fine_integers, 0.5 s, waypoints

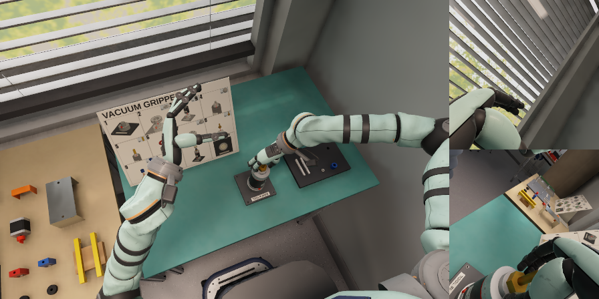R 433 -123 179, 1 -2 -100, 13 99 -2, 33, tips 13 17 105, 17 62 106, 4 63 105. L 447 45 540, 15 -98 12, -93 -19 -31, 81, tips 13 10 103, 18 -89 104, 3 -89 105. Base. Camera 182 134 953, 40 -19 -90, -35 -93 4
43253,-12335,17864,2069,31277,-267,3327,1271,1668,10460,1738,6245,10560,368,6265,10493,44709,4491,54000,10906,-12883,16259,8060,1269,1027,10333,1784,-8898,10428,341,-8947,10526,0,0,0

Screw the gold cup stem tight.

43068,-12451,17862,-13275,28448,-35,3324,1259,1679,10460,1737,6315,10561,369,6270,10489,44725,4412,53949,10896,-12876,16256,8060,1268,1025,10334,1784,-8896,10429,341,-8945,10527,-1,-4,0
